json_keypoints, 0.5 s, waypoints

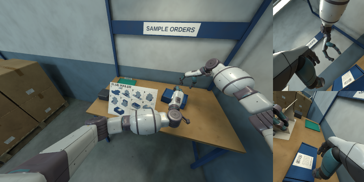R 839 -422 222, 0 1 -100, 65 76 1, 60, tips 21 18 153, 30 98 155, 5 98 155. L 684 -273 230, 83 -10 -54, -50 28 -82, 60, tips 21 -18 153, 30 -98 155, 6 -99 154. Base. Head 3 40. Camera 131 4 725, 76 4 -64, 5 -100 0
{"right": {"points": [839.5, -422.7, 342.4, 813.3, -452.3, 222.2, 865.0, -391.1, 222.6], "thumb": [21.2, 17.5, 153.5], "index": [29.8, 98.1, 154.7], "middle": [5.5, 98.2, 154.8]}, "left": {"points": [583.6, -260.9, 295.3, 663.6, -262.0, 197.3, 703.6, -284.2, 262.7], "thumb": [21.2, -18.2, 152.9], "index": [29.6, -98.2, 154.6], "middle": [5.8, -98.6, 154.2]}, "base": [0.0, 0.0, 0.000], "head": [0.051, 0.698]}

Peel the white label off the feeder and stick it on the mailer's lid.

{"right": {"points": [839.8, -421.7, 340.0, 813.8, -451.7, 219.9, 865.1, -390.2, 220.2], "thumb": [21.0, 17.3, 153.4], "index": [29.9, 98.3, 154.7], "middle": [5.5, 97.5, 154.7]}, "left": {"points": [583.4, -260.9, 294.6, 663.3, -262.0, 196.6, 703.4, -284.3, 262.0], "thumb": [21.4, -18.6, 152.9], "index": [29.5, -97.6, 154.6], "middle": [5.9, -97.9, 154.1]}, "base": [0.2, 0.0, 0.000]}
